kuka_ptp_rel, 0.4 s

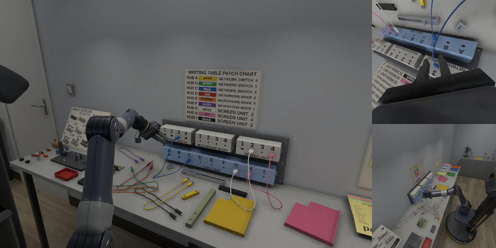R joints -26 37 56 -47 69 25, 667 129 208, 59 -47 -65, 1 81 -59, 26. Torso joints 337. Base. Camera -263 -494 640, 85 44 -29, 46 -89 -1

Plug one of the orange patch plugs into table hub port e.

PTP_REL {A1 6.90, A2 -6.63, A3 2.49, A4 24.30, A5 -5.43, A6 -4.42}
